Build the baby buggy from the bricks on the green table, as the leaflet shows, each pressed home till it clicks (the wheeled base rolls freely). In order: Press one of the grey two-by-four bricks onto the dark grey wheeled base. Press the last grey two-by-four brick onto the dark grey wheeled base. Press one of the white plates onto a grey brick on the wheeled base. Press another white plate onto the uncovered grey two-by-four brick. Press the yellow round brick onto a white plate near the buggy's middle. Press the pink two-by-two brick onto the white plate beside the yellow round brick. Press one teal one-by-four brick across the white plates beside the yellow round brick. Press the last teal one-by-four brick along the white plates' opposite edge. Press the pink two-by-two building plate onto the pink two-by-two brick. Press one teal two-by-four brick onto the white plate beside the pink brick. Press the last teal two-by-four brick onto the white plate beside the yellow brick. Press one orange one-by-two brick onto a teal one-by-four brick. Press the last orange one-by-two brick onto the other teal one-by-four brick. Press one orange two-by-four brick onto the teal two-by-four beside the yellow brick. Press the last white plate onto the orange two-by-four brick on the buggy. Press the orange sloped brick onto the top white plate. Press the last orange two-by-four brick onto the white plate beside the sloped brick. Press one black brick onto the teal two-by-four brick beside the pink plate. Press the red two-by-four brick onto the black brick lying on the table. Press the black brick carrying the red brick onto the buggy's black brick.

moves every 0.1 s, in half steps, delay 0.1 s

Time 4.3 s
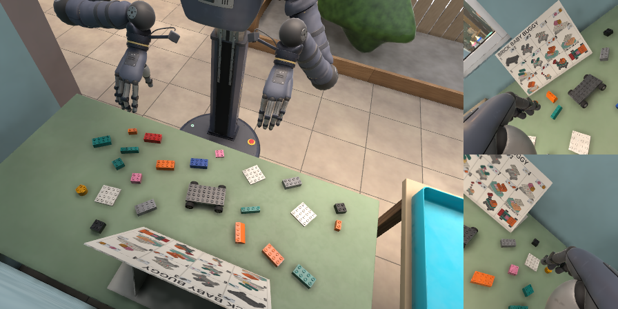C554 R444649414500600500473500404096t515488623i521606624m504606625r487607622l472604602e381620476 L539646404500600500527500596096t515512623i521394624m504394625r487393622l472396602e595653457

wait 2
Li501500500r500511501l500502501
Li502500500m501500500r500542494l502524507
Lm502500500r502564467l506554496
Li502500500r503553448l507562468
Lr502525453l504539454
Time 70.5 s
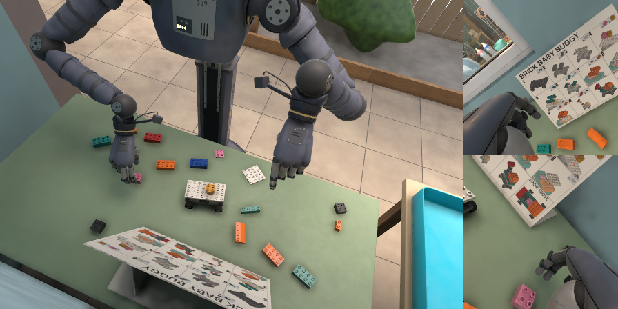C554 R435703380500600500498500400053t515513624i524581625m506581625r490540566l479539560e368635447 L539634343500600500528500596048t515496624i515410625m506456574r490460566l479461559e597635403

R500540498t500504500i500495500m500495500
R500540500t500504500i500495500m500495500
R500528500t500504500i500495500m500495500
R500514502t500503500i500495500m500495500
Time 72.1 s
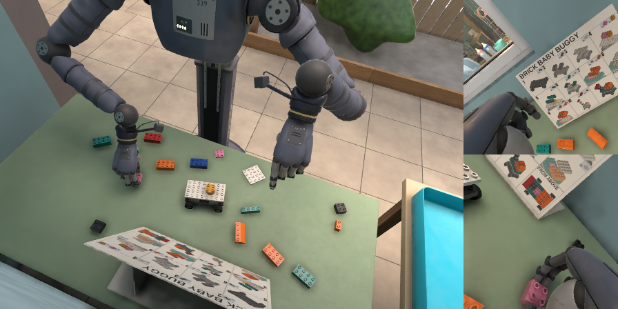C554 R435712379500600500499500400027t515524624i524566626m506566625r490540562l479539556e371639448 L539634343500600500528500596048t515496624i515410625m506456574r490460566l479461559e597635403

R506446499m499490496r500500497l500500498
R535432492
R566430483500502500500r500501497l500501498
R589438476500504500500e552522433
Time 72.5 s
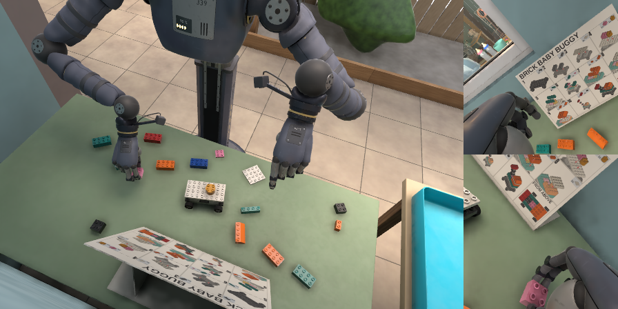C554 R440700378500600500499500400026t515524624i524565625m506565625r490540559l479540554e370636445 L539633343500600500528500596048t515496624i515410625m506456574r490460566l479461559e597634403

R599450474500504500500e567526425
R603460474500504500500r499501498l500501498e579526425
R603466474500504500500e590524429
R605472473500504500500e597520434
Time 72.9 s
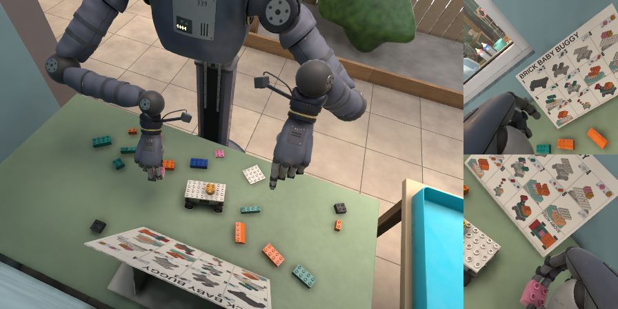C554 R461690373500600500495500400026t515524624i524565625m506565625r490541557l478541552e384641430 L539634343500600500527500596048t515496624i515410625m506456574r490460566l479461559e597635403

R607478473500504500500e602516441
R607492473500504500500r500502499e606514451
R601508476e600512464
R569530485498502500500e569512485
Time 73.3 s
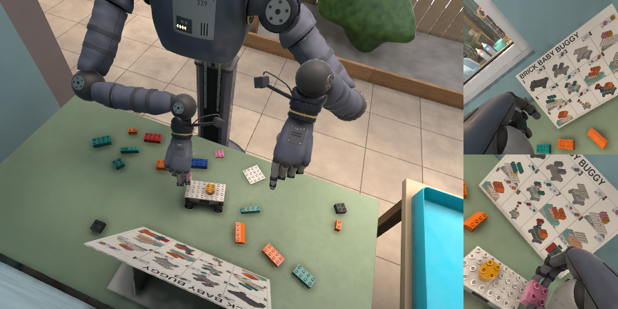C554 R484687367500600500493500400026t515524624i524565625m506565625r490543556l478541551e405645417 L539634343500600500527500596048t515496624i515410625m506456574r490460566l479461559e598634403

R531544493
R506534499
hold
R498502500
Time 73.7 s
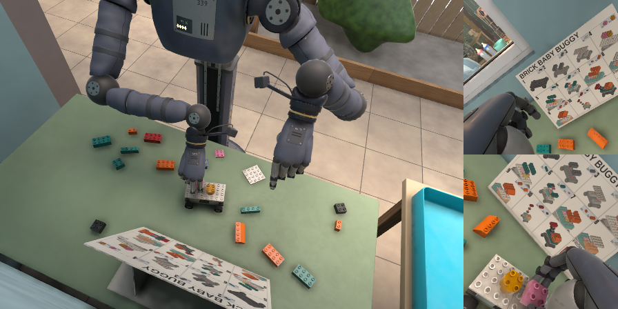C554 R490693365500600500492500400026t515524624i524565625m506565625r490543556l478541551e415647416 L539634343500600500527500596048t515496624i515410625m506456574r490460566l479461559e598634403

hold
R502502500
R506506497502502498500
R511510494501502496500
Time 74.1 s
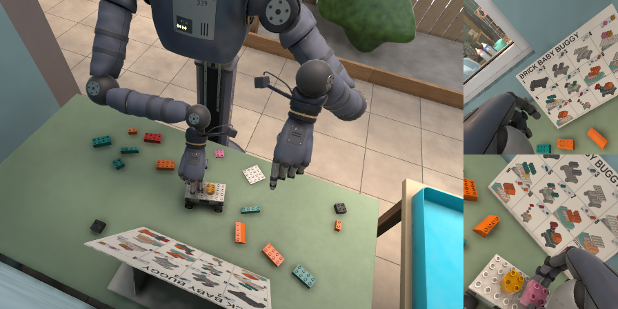C554 R491694365500600500492500400026t515524624i524565625m506565625r490543556l478541551e415648416 L539634343500600500528500596048t515496624i515410625m506456574r490460566l479461559e597634403

R509510494
R504508497
R500508500
R498510500
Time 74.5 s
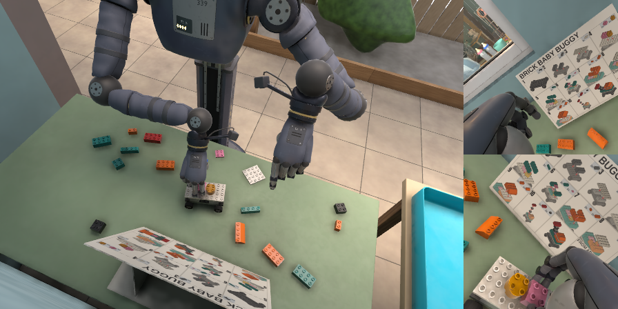C554 R492696364502600500491500400026t515524624i524565625m506565625r490543556l478541551e417648417 L539634343500600500527500596048t515496624i515410625m506456574r490460566l479461559e597634403

R498508500
hold
hold
R500508500t502525493i498488496m500489496
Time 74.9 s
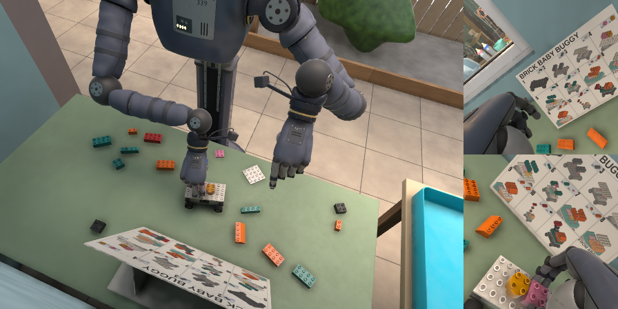C554 R492697364502600500491500400026t515524624i524565625m506565625r490543556l478541551e417649417 L539634343500600500527500596048t515496624i515410625m506456574r490460566l479461559e597634403

R498510500t504537485i497481493m499483492r500500501
R498512500t504540483i497480493m499481492
R496514501t505541482i497479492m499480491
R498516500r500500499
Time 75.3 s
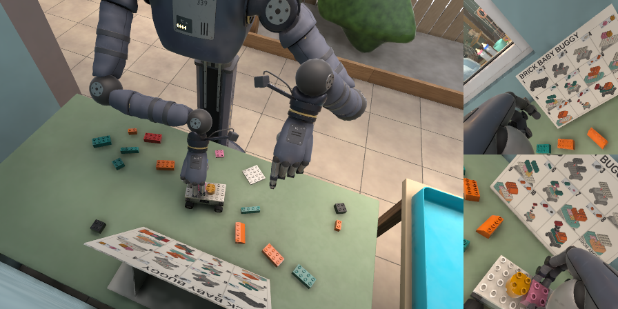C554 R492697364502600500491500400025t515525624i524565625m506565625r490543556l478541551e417649417 L539633343500600500527500596048t515496624i515410625m506456574r490460566l479461559e598634403

R498516500
hold
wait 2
Li500499500
Lt500504500i500495500
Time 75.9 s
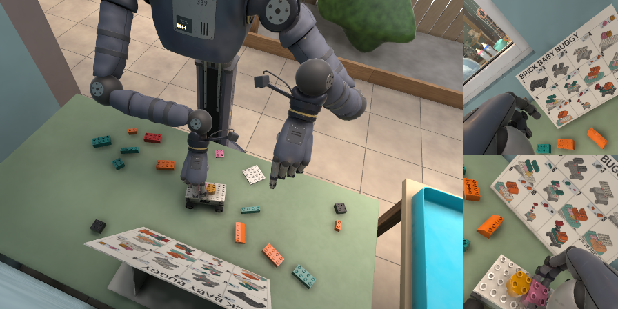C554 R493698364502600500491500400025t515525624i524565625m506565625r490543556l478541551e417649417 L539633343500600500527500596048t515496624i515410625m506456574r490460566l479461559e598634403

R496514501502500502500 Lt500510500i500490500
Lt500514499i500487499
Lt500512499i500489499
hold
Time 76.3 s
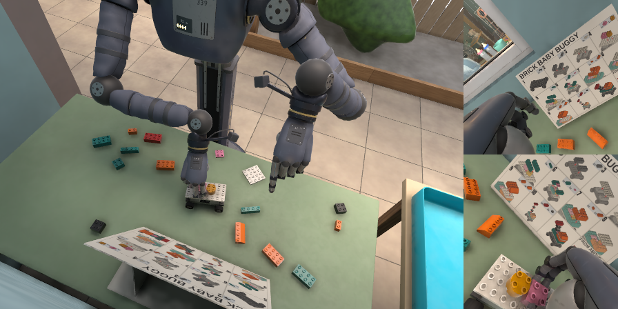C554 R493698364502600500491500400025t515525624i524565625m506565625r490543556l478541551e417649417 L539633343500600500528500596065t515508624i515398624m506456574r490460566l479461559e598635403

hold
hold
hold
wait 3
R496504501t503532488i497484494m499485494 L498520500500510498500t500493501i500504501
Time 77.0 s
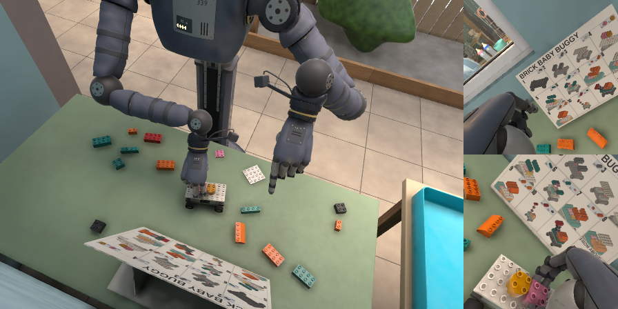C554 R493698364502600500491500400025t515525624i524565625m506565625r490543556l478541551e417649417 L539633343500600500528500596071t515512623i515396624m506456574r490460566l479461559e597634403

R496498501t501511498i499494499m500495499 L497542505500520498500i500505501
R498496500t500499500i500501500m500501500 L495562509500528500500t500494501i500505501
R498494500t500498500i500502500m500502500 L496572513500534502500t500492502i500504501
R500488500t500497499i500503499m500503499 L496576515500538500500t500499500i500497499
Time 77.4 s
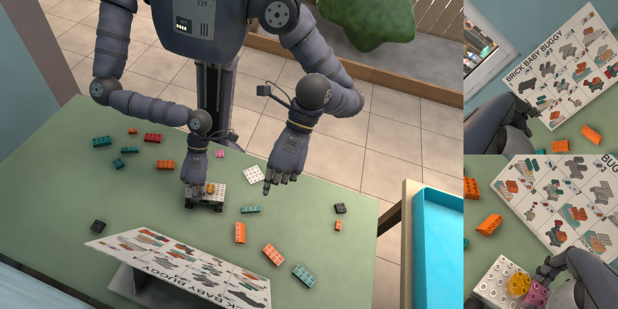C554 R492697364501600501491501400028t515523624i524566626m506566625r490543556l478541551e417649417 L539641344500600500540500592060t515505624i515404627m506456574r490460566l479461559e599637410

R500480500t500497500i500504500m500504500 L494576515500540500500t500494501i500499500
R500472500t500493500i500509500m500509500r500498504l500500503e496488488 L492578513500540500500t500487501i500507501m500500497r500500498l500500498
R496468501500498500500t500495500r500499504l500499503 L494578513500538500500t501478501i501517502r500500497l501500497e498516539
R483464505500492500500t500497500r500498507l501498506 L496578513500538500500t501483500i501515501m500500497
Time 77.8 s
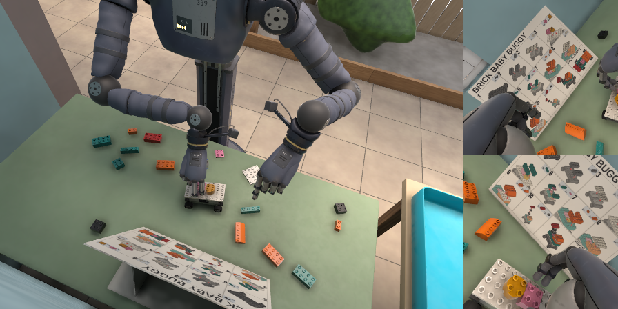C554 R492692364501600500491500400040t515518624i524573625m506573625r490542558l478541552e417648416 L537660347500600500567500574047t515495626i515410628m506456572r490460565l479461558e600641420

R464460514500484500500r500500504l500499504 L494578515500538500500t500511499i500489498m500500503r500500502l500500502
R439460522500474500500t500501500r500500504l500500503 L494576515500538500500t499521498i499482496m500500502r500500502l500500502
R418462529500468500500r500500502l500500502 L494576513500538500500m500500503r500500502
R408466533500468500500r500500502e383460531 L494576513498538500500i500495498r500500501l500500501
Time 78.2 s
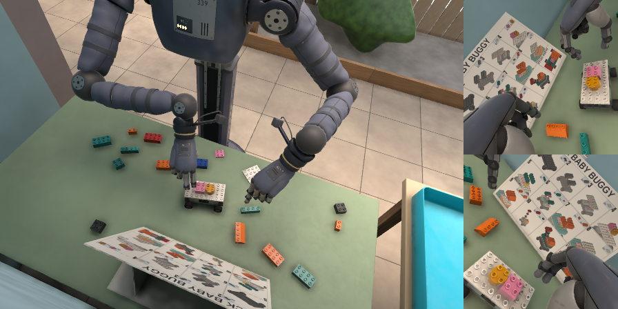C554 R482684368501600500506500400045t515517624i524576625m506577625r490541563l478540557e406644416 L536677350500600500585499553054t515500625i515405627m506456573r490460565l479461559e600642426

R406470533500468500500e383450539 L492578515498538500500
R406472533500466502500r500499501l501500501 L494578515500538500500
R408472533500466502500r500499501 L496574513500538500500
R408472535500466500500 L496562511500532500500
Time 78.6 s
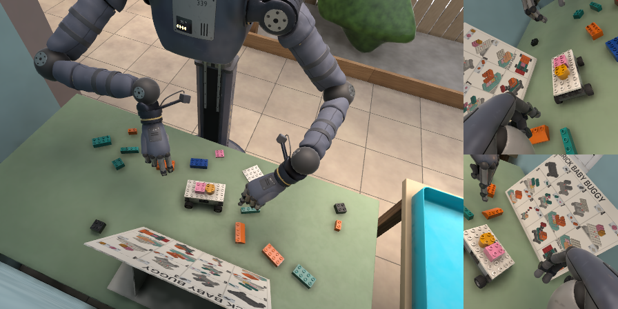C554 R462677375500600500530500405045t515517624i524576625m506577625r490541565l479539559e381634425 L535694353500600500596500527059t515505624i515406627m506456574r490460566l478461559e598644425

R406472535500466500500r500500501l500500501 L497546507500524500500
R406474535500466500500 L499524504
R408474533500468500500 L500508502500504500500
R423478528500474502500
